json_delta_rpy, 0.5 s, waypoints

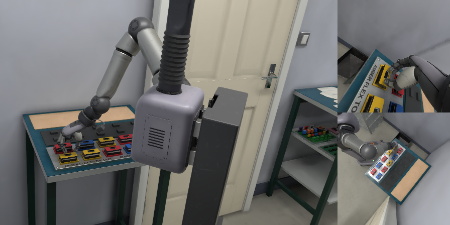R 416 -151 907, 0 1 -100, 86 50 0, 21, tips 13 22 104, 20 56 105, 5 57 105, -9 34 55. Base. Camera -163 882 1626, 21 -89 -41, -95 -28 13

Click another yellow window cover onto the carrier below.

{"arm": {"position": {"x": -15.4, "y": -17.4, "z": -0.1}, "rotation": {"roll": -0.6, "pitch": 0.0, "yaw": -48.7}, "thumb": {"thumb_x": 0.2, "thumb_y": 0.2, "thumb_z": 0.0}, "index": {"index_x": 0.2, "index_y": 0.7, "index_z": -0.1}, "middle": {"middle_x": 0.0, "middle_y": -0.4, "middle_z": -0.2}, "ring": {"ring_x": 0.0, "ring_y": 0.0, "ring_z": 0.2}}, "base": {"forward": 0.0, "left": -0.1, "turn_left": 0.0}}
